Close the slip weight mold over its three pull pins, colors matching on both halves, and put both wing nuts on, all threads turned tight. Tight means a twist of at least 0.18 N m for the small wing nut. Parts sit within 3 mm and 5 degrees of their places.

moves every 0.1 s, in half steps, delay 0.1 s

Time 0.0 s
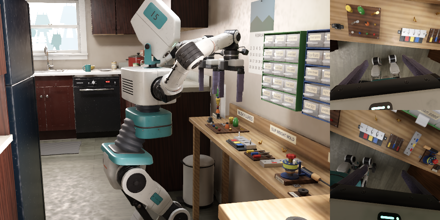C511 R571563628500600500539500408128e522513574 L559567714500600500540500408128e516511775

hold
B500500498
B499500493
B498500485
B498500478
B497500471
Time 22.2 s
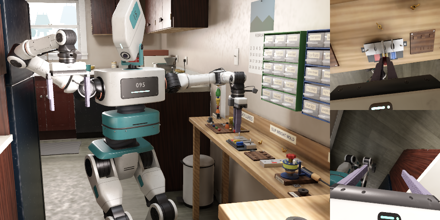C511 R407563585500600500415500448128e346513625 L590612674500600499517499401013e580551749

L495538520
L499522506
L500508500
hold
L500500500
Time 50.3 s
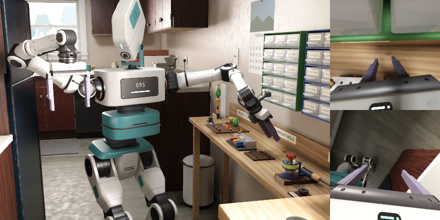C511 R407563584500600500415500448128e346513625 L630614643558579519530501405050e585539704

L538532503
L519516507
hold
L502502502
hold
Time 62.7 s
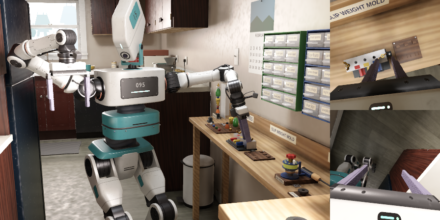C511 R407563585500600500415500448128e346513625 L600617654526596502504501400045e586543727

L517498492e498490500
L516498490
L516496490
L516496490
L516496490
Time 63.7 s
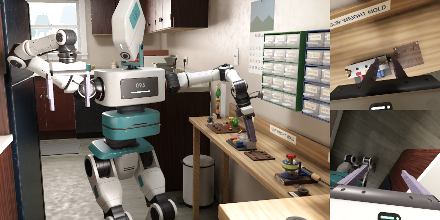C511 R407563585500600500415500448128e346513625 L606617654527596502503502400045e585542727

L513498496
L512500502
L512500502
L510500501
L506500501
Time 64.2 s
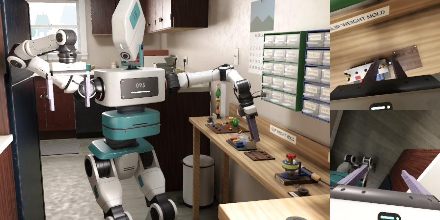C511 R407563584500600500415500448128e346513625 L609616653527596501503500400044e585542727

hold
hold
hold
L496482499500498500500
L486466498500494500500
L455474492500482500500
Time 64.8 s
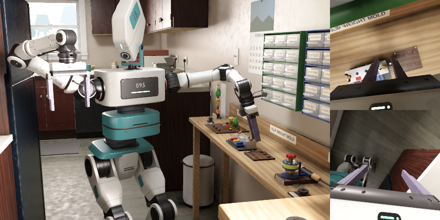C511 R407563584500600500415500448128e346513625 L610614653527596501504500400044e585541727

L429494490500470500500
L444518494502476500500
L474532498500490500500
L494526499500496500500
hold
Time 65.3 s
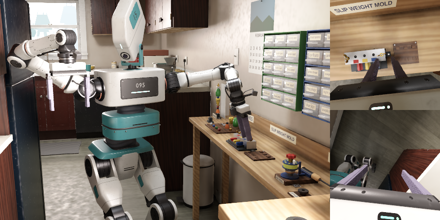C511 R407563584500600500415500448128e346513625 L598616652527596506520500402044e586541722

hold
L500500500
hold
L504500501
L510500503
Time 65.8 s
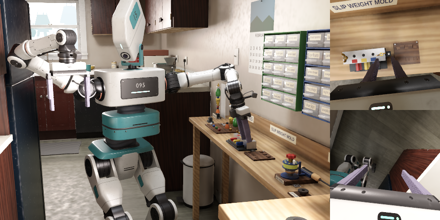C511 R407563584500600500415500448128e346513625 L598617651527596506521500402044e586541722

L512500504
L512500504
L512500502
L512500502
L516500504
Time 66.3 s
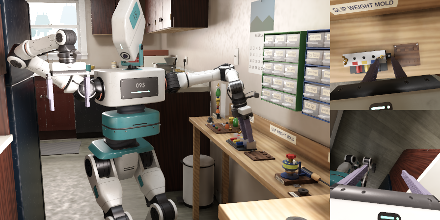C511 R407563584500600500415500448128e346513625 L600616652527596506521500402044e586541723

L517500506
L521500507500502498500
L525500506
L527500506
L531500506
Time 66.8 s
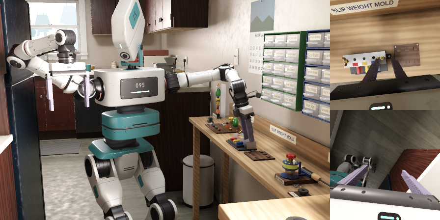C511 R406563584500600500415500448128e346513625 L601616652524597505520500402044e586542723

L535500507
L539500507
L502502500500500500500
hold
hold
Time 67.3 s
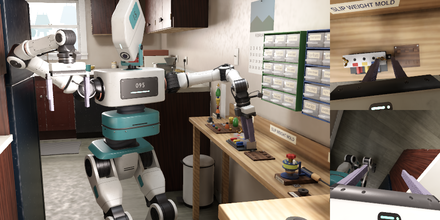C511 R407563584500600500415500448128e346513625 L602616652521598505522500402044e586542724

hold
R498500500 L502500498
hold
hold
L498490498
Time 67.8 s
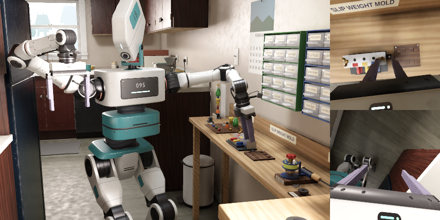C511 R407563584500600500415500448128e346513625 L602617652523597505521501402044e586542723

R502500500 L492476499
L478460497
L464448495
L453444491
L449450491
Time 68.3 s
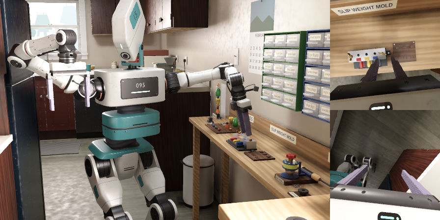C511 R407563584500600500415500448128e346513625 L596607651523597505521500402044e585540723

L455462492
L468474496
L482486498e498488498
Le498490502
hold
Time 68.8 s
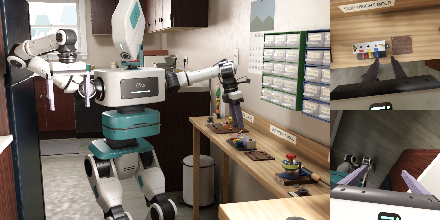C511 R407563585500600500415500448128e346513625 L587599650523597505521500402044e585535721

hold
hold
L500500500498500500500
hold
L500500500500500500500
hold
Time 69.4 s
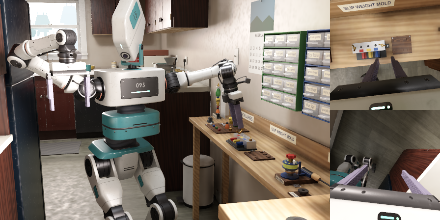C511 R407563585500600500415500448128e346513625 L587599650523597504521500402044e585535721

hold
hold
hold
hold
hold
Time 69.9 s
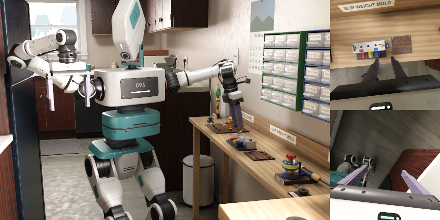C511 R407563584500600500415500448128e346513625 L587599650523597505521500402044e585535721

hold
hold
hold
hold
hold
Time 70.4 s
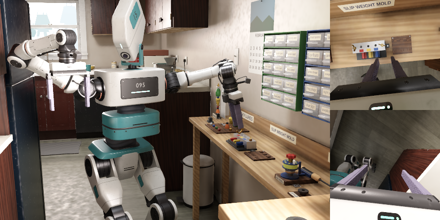C511 R407563584500600500415500448128e346513625 L587599650523597505521500402044e585535721

done
